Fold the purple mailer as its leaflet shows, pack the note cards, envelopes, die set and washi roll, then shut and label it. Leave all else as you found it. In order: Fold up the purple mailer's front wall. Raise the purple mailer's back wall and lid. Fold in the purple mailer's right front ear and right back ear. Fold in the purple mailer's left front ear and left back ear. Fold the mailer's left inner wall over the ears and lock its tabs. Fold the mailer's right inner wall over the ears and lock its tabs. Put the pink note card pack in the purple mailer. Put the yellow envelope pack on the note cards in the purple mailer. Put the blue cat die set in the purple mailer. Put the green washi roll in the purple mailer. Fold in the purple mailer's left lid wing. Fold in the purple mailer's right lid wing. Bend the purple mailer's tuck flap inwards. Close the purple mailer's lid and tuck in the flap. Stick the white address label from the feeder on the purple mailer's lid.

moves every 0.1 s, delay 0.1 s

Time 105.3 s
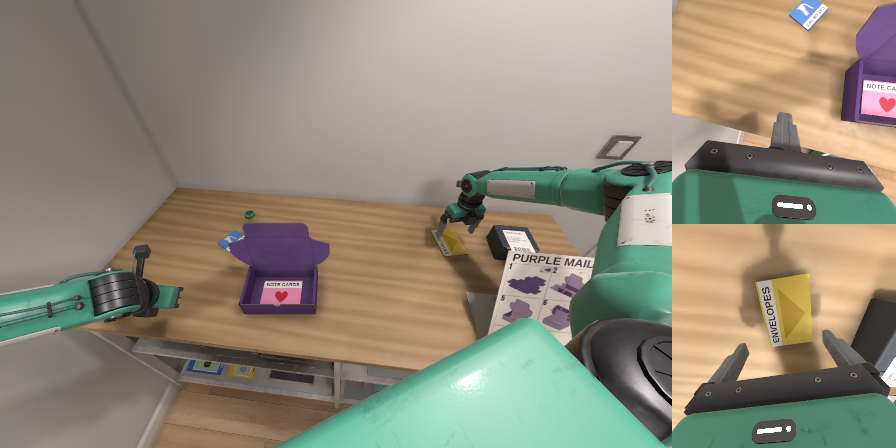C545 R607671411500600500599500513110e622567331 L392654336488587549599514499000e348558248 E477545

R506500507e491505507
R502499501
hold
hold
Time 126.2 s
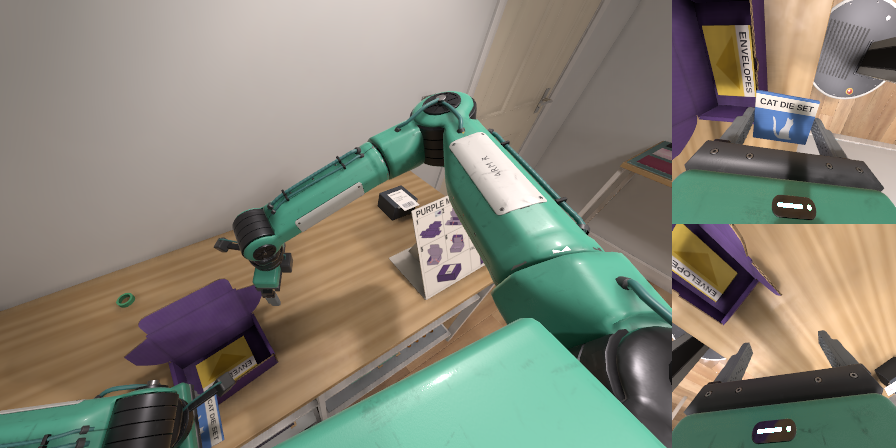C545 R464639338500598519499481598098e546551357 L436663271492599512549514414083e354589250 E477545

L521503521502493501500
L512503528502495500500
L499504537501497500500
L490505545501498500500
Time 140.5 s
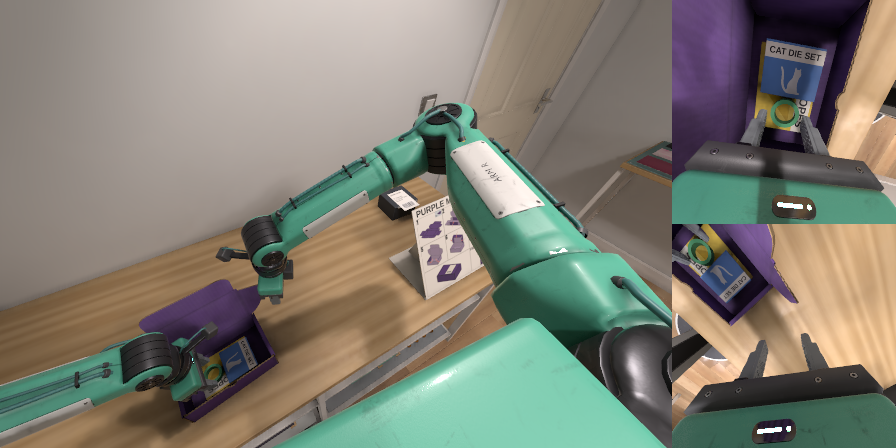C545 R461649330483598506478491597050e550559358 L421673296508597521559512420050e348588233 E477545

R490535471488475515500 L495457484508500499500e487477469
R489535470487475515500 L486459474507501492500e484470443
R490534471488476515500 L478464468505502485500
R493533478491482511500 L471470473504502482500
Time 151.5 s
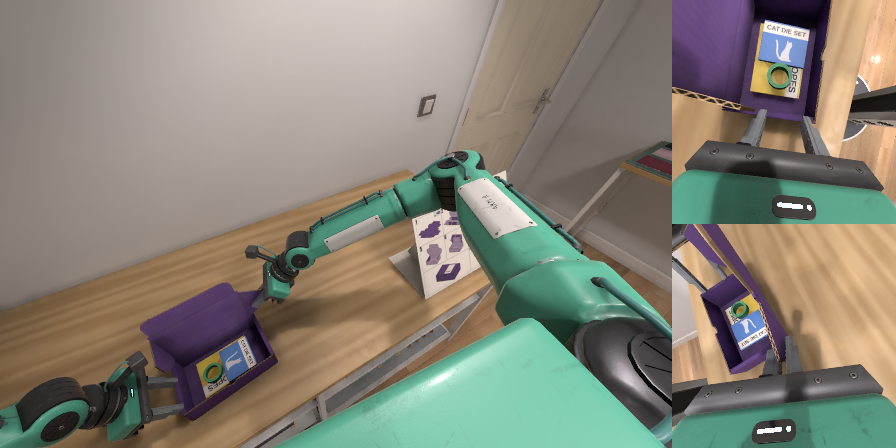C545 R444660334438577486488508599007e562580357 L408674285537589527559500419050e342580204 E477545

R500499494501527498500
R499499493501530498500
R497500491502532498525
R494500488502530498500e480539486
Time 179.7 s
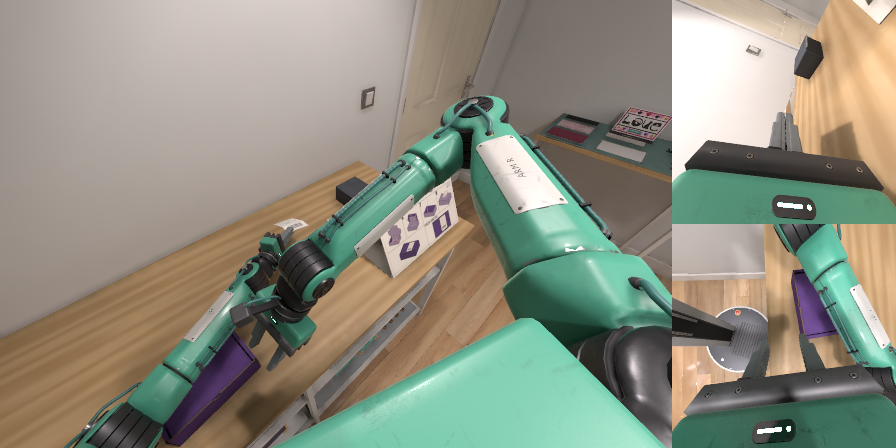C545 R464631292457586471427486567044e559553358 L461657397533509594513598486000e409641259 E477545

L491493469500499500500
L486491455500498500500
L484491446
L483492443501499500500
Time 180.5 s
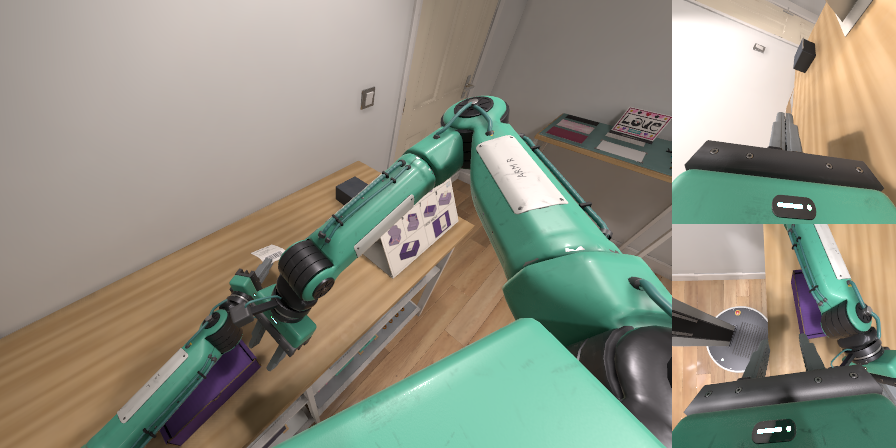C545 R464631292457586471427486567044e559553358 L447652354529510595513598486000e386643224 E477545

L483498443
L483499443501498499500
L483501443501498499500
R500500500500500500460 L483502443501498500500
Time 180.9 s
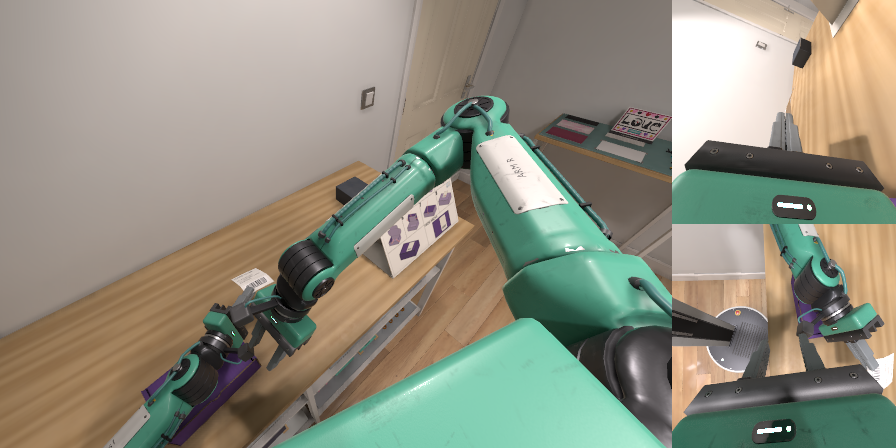C545 R464631293457586471427486567043e560553358 L441652330526509596514598487000e384642198 E477545

R494502501500500500460 L483503444501498501500
R485506503500500500466 L483504445500498500500
R471512507 L483507445500498500500
R459518510 L483510446501498500500
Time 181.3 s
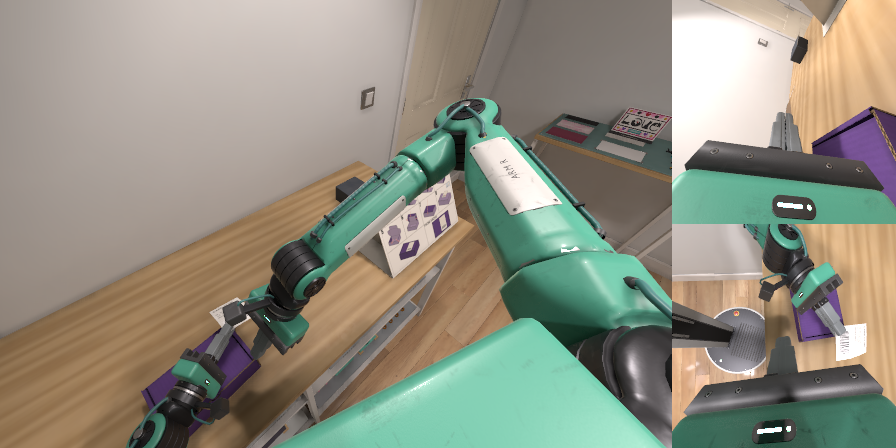C545 R458634295457586471427486567000e554555359 L434653309524510597514598487000e392638169 E477545

R452521512 L484513447501498500500
R450521513 L485514451500498500500
R449521514e457516493 L489510463500498501500e550490463
R449521514e457517491 L493507476e535494479
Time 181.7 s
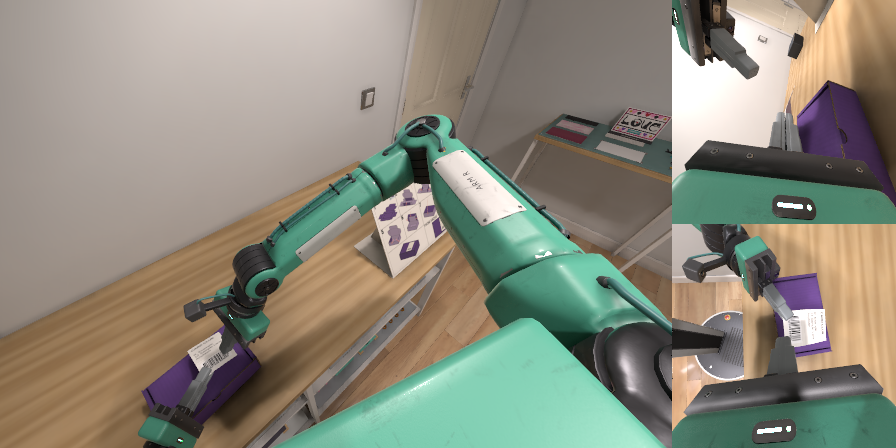C545 R436643300458586471427486567000e536562357 L428658290522509597514598487000e415633146 E477545

R450521513 L497504489500499500500
R454519513501500500500 L499501497
R466514509
R479508505
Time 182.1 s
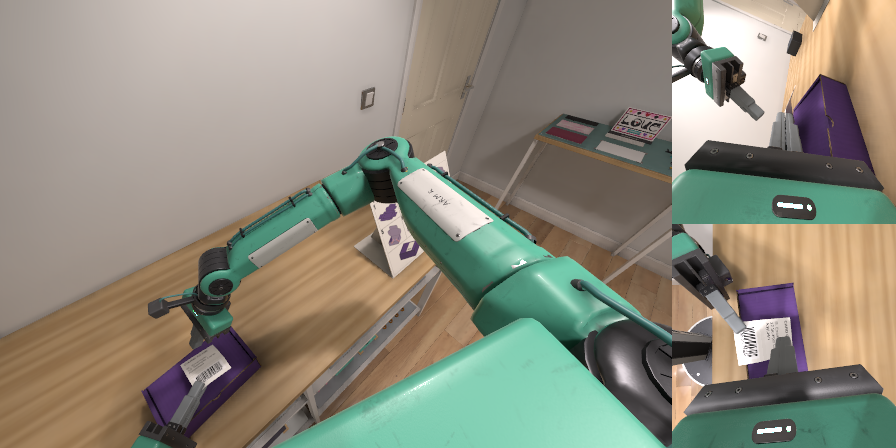C545 R418651305458586471426487566000e522570352 L428659287521510597514598487000e420632143 E477545

R492503502500500501500
hold
R502499501
hold
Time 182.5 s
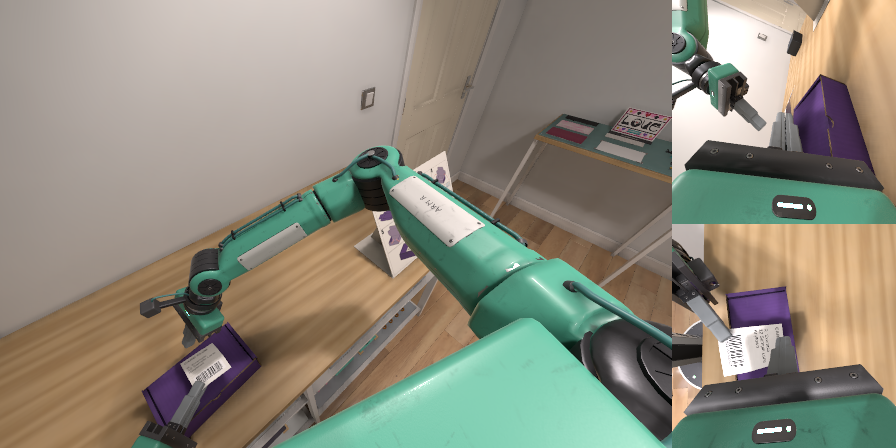C545 R415652306458586471426486566000e520572352 L428659287521509597514598487000e419632143 E477545

hold
hold
L502500499
R502498500 L503500500
hold
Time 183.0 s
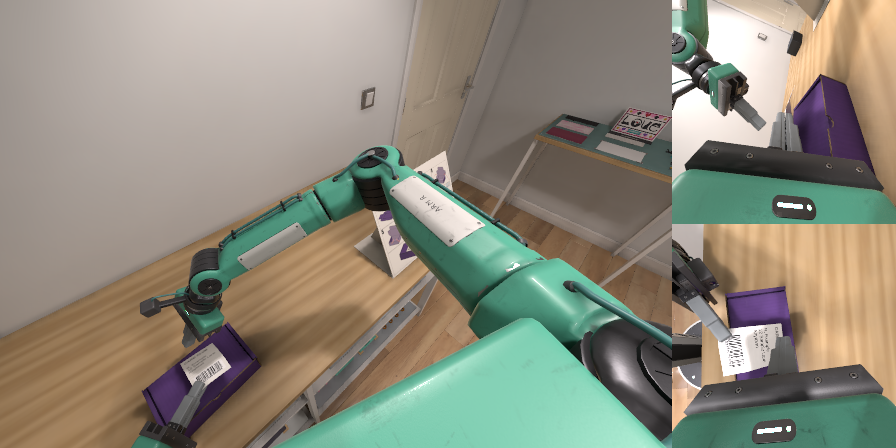C545 R415652306458586471426486566000e520572352 L428660287521509597514598487000e420632143 E477545

hold
hold
R501503499 L501502500
R502507499 L500505500
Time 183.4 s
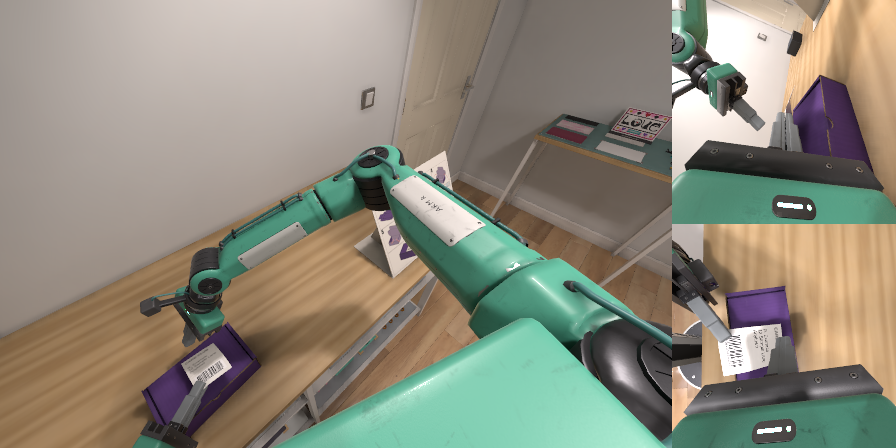C545 R415653306458586471426486566000e520573352 L428660287521509597514598487000e420633144 E477545

R503513499e497506498 L500511501
R503519499 L499515502
R502523499 L499517502
R503524499 L498516502
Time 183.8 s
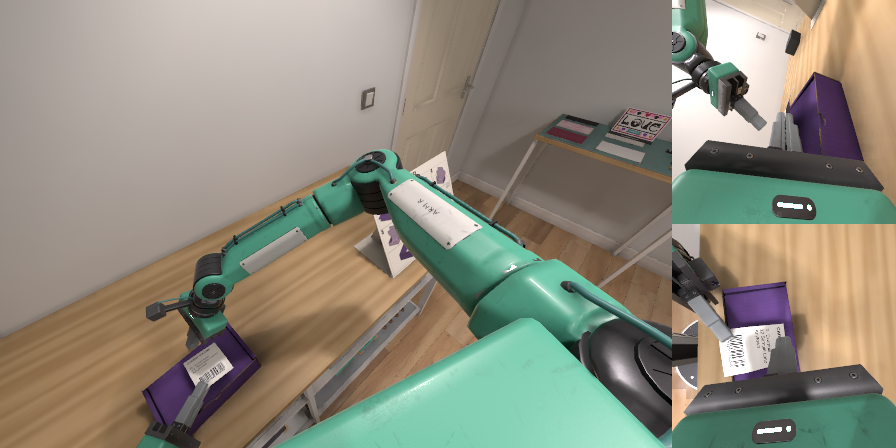C545 R415659306458586471426486566000e519577351 L427665288521509597514598487000e425636146 E477545

R502522500 L499512501
R502520499 L500508501
R502516499 L501504500
R502513499e496507497
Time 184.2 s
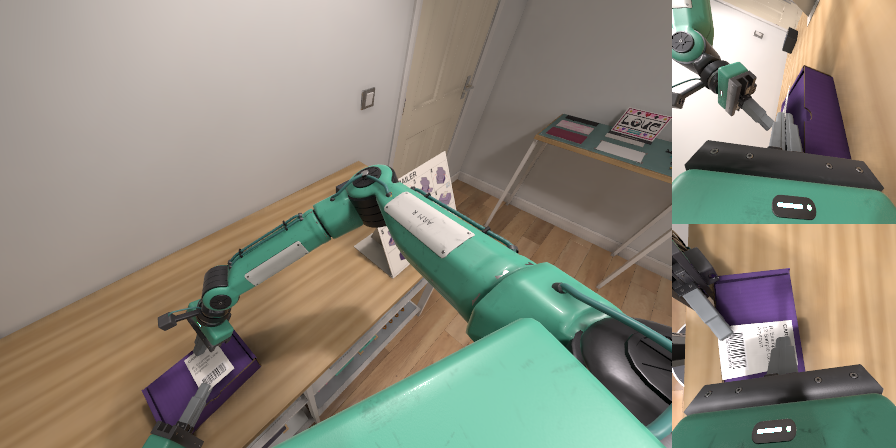C545 R416669306458586471426486566000e519583349 L427670289521509597514598487000e427637147 E477545

R502508500
R501504500
R501504500
hold
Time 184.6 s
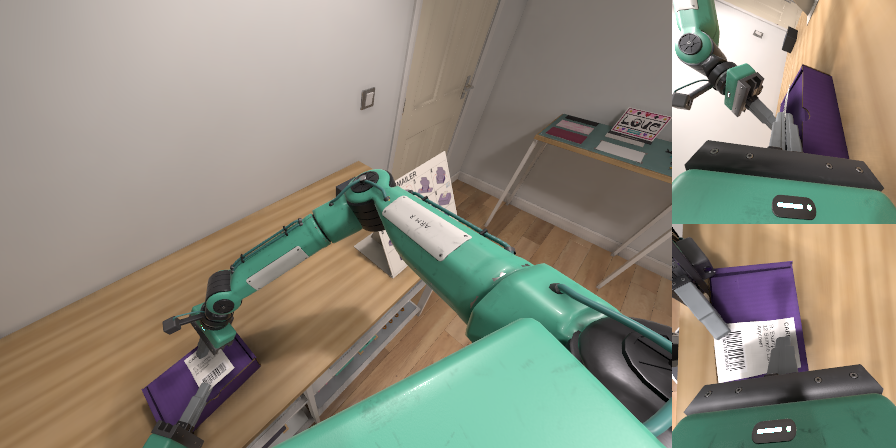C545 R416671306457586471426486566000e518584349 L426670289521509597514598487000e427638147 E477545

hold
L502498499500500500510
L501497499500500500509
hold
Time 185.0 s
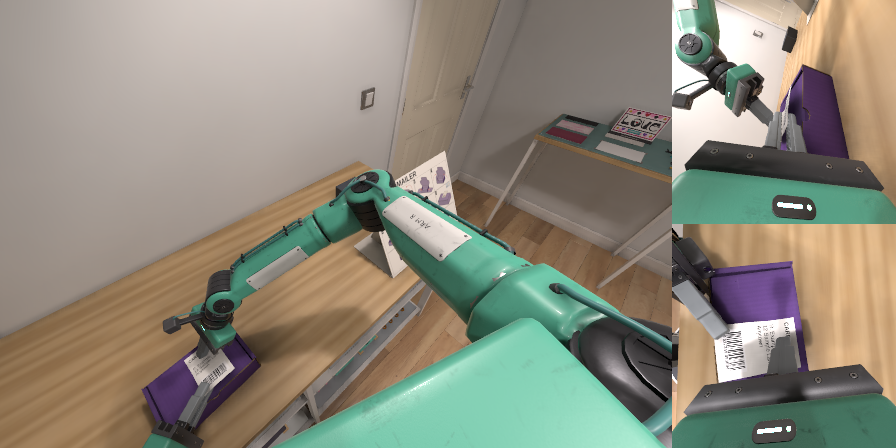C545 R416671306457585470426486566000e518584349 L426670289521510597514598487008e426637147 E477545

hold
L501499496
L500499492
L498498486
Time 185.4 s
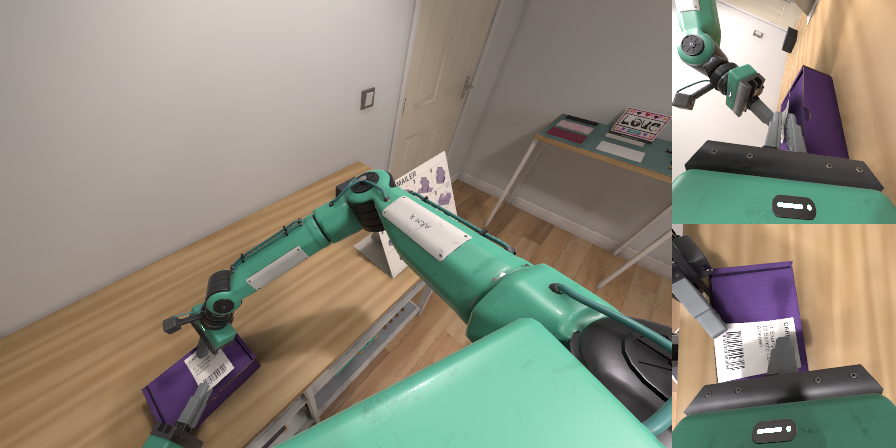C545 R415671306457585470426486566000e518584349 L426670287521510597514598487008e427636146 E477545

L496495480
R501501499 L494488471
R502498499 L493480465
R505494496 L493476463
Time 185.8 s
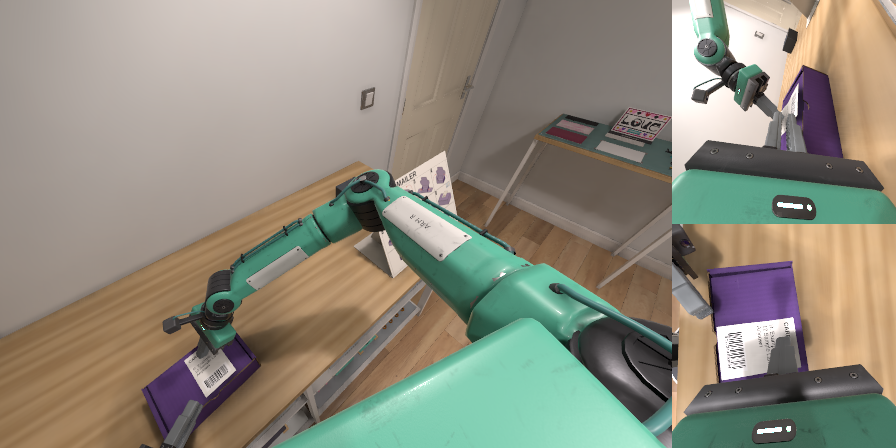C545 R416671306458586471426486566000e519583349 L424665276521510597515598487008e430628137 E477545

R510491491 L495476466
R516493485 L497481474
R520498484 L498488484
R515505488 L499494493
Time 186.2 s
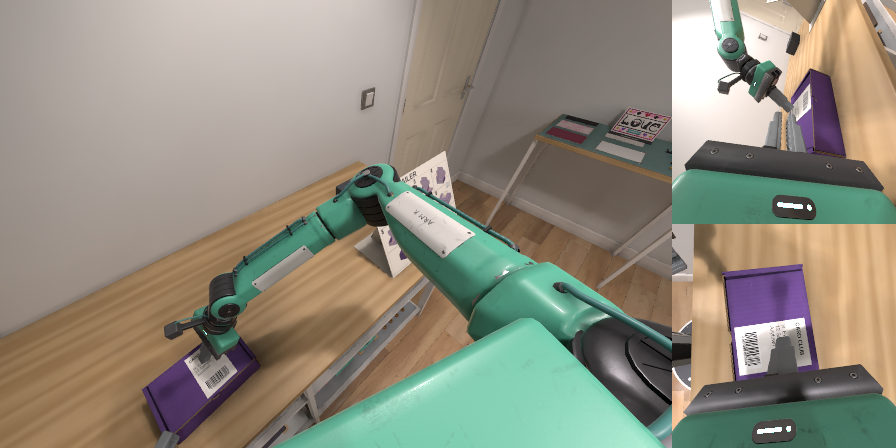C545 R421669301457586471426486566000e521581351 L422657265521510597514598487008e433618128 E477545

R507509495500499500500e499502499 L500498498501500500532
R502508498e496503498
R501504499 L501500500
R501500499
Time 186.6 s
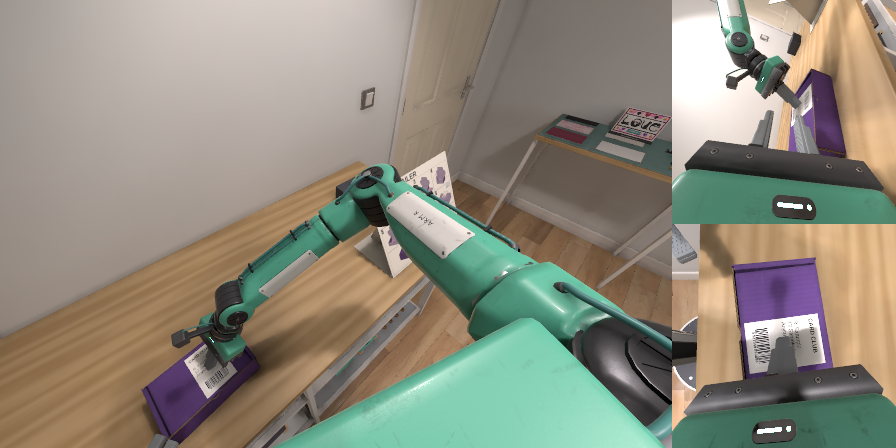C545 R423671300457586471426486566000e521581351 L421657264521509597515598488040e434618128 E477545

R502497498
R506492495
R511488491
R516492486
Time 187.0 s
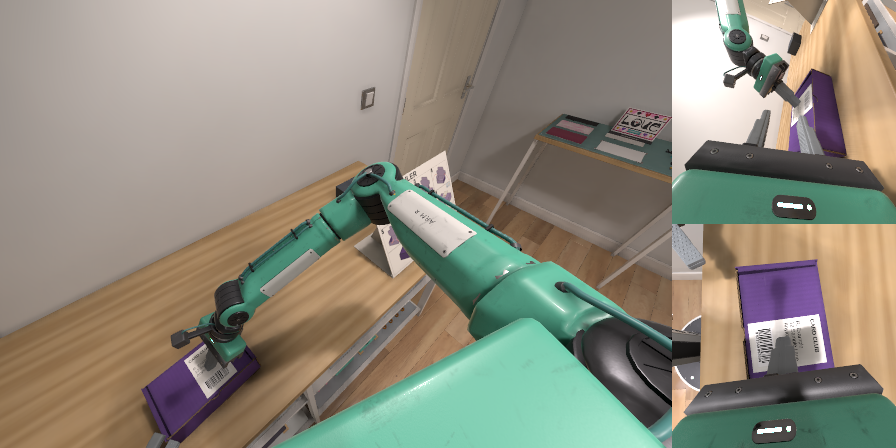C545 R425669298458586471426486566000e522580351 L422657264521509597515598488040e434618128 E477545

R518499484
R513507488
R507510494
R503509498
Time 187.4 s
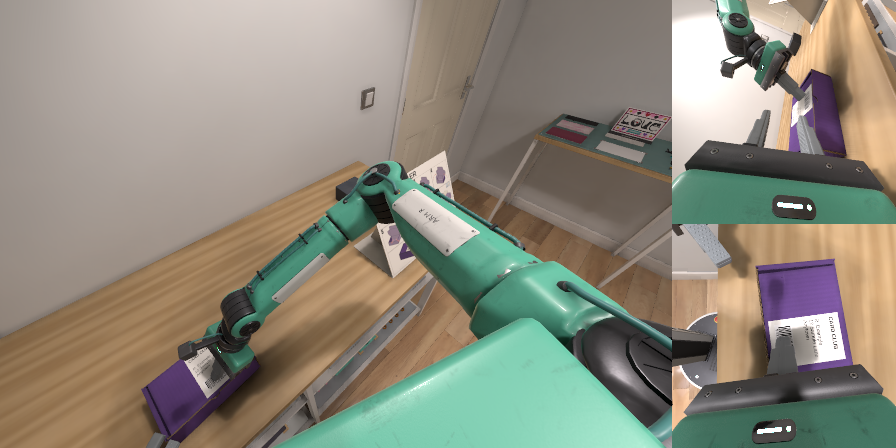C545 R430671294458586471426486566000e524582352 L421657264521509597515598488040e434618128 E477545

R501505499e498501499
R501498499
R502492500
R505479505
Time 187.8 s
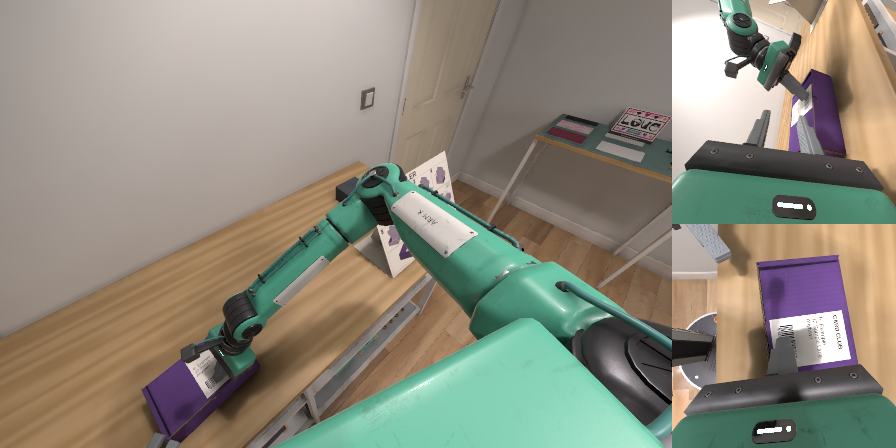C545 R430670294458586471426486566000e524581352 L421657264521509597515598488040e434618128 E477545

R510467512500500500511
R516460519
R520460523500500500540e527465511
R517468519e523471508
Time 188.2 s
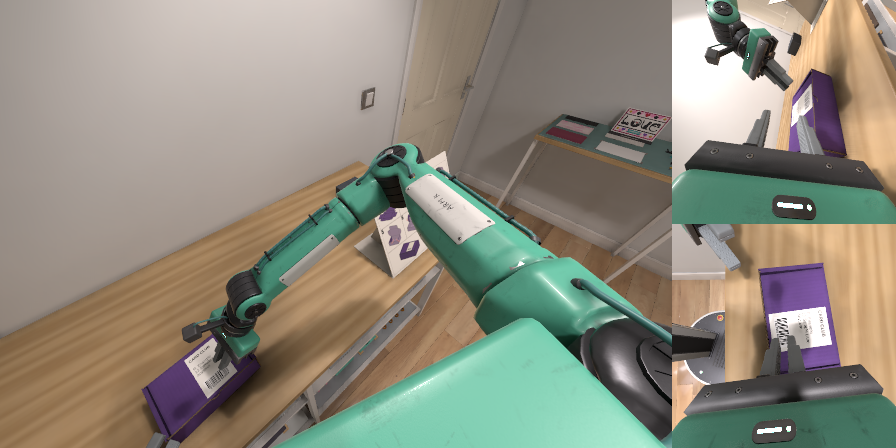C545 R436656301458586471426486566032e533569356 L421657264521509597515598488040e434618128 E477545

R511478512e518484505 L501499499
R506489505e509494502
hold
hold
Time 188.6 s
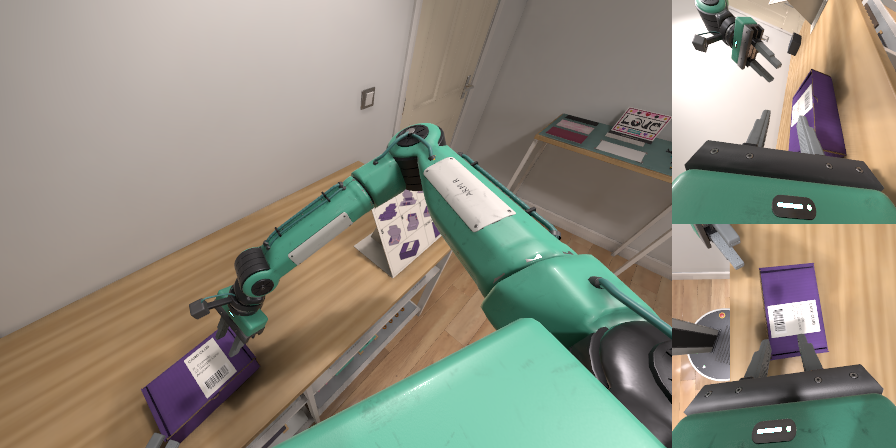C545 R438650304458586471426486566040e538564357 L421657264521509597515598488040e434617128 E477545

hold
hold
hold
hold
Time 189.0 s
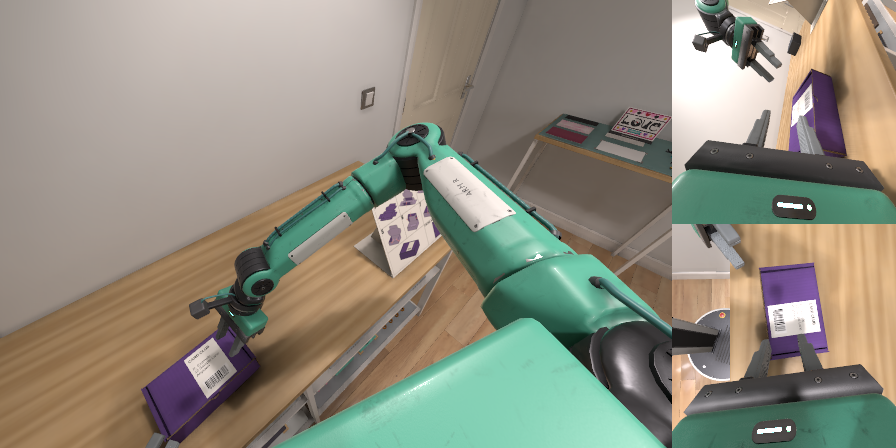C545 R438650304458586471426486566040e538564357 L421657264521509597515598488040e434617128 E477545

R501499500
hold
hold
hold
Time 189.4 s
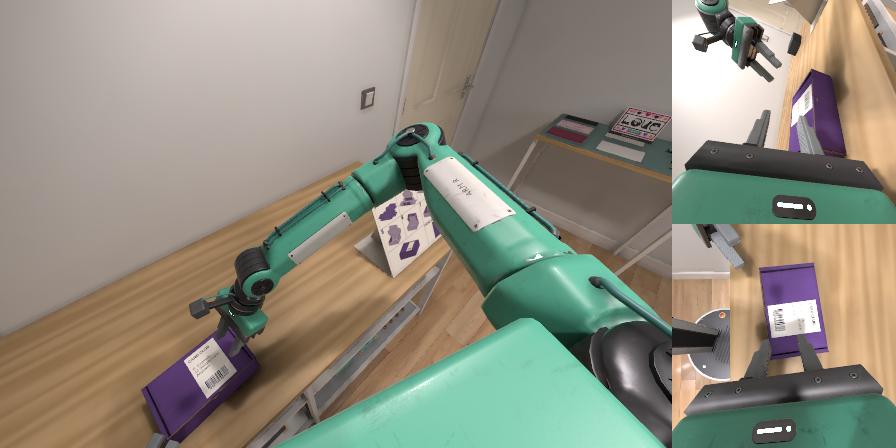C545 R438650304458586471426486566040e538564357 L421657264521509597515598488040e434617128 E477545

done
